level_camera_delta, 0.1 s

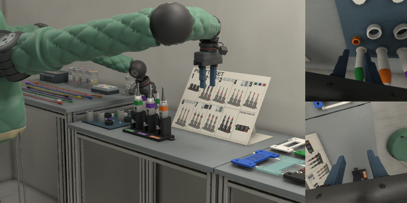R 203 317 1835, 0 100 0, -71 0 -70, 46. L 5 530 2435, 37 90 20, -47 0 88, 29. Camera 591, 0 20 98, 100 0 0

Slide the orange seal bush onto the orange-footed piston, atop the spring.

R500500500 L500502499
